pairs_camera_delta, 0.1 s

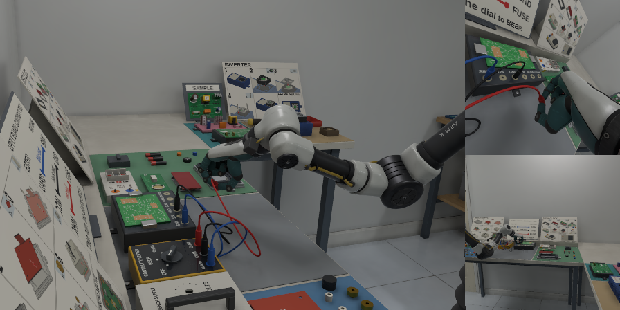R -40 77 1076, -23 89 40, -87 -37 32, 2, tips 18 34 106, 18 57 108, 7 45 63, -10 43 56, -22 41 51. Base. Camera 1328, 6 -95 -29

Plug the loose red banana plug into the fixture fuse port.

position x=-40 y=-9 z=+1 rotation rx=-14.0 ry=+2.7 rz=+7.2 grip=-2 thumb thumb_x=+1 thumb_y=+9 thumb_z=-5 index index_x=+2 index_y=-8 index_z=-5 middle middle_x=+0 middle_y=-1 middle_z=+1 ring ring_x=+0 ring_y=+0 ring_z=-1 little little_x=+1 little_y=+0 little_z=+0
